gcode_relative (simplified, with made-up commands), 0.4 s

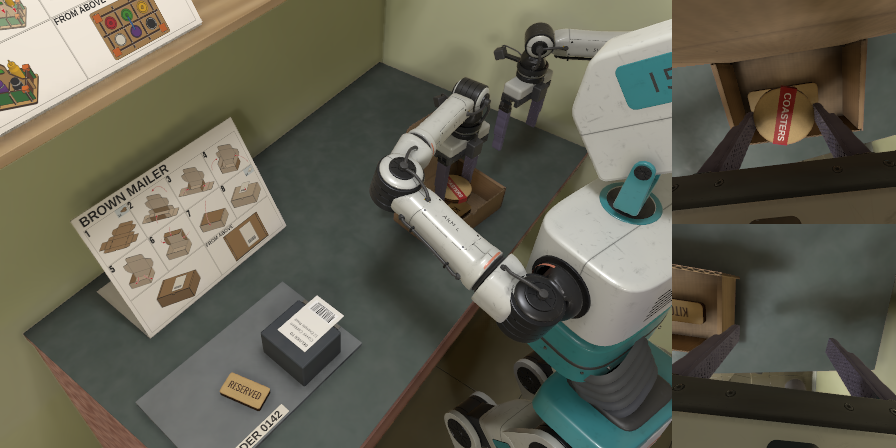R 500 -241 137, 0 1 -100, 12 -99 -1, 128. L 458 2 116, 0 0 -100, 11 -99 0, 84. Base. Camera -247 830 1130, 56 -39 -74, -58 -82 0

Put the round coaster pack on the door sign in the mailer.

T2 G91 G1 X0.2 Y-0.3 Z-20.2 A0.0 B0.0 C0.0 S70.0
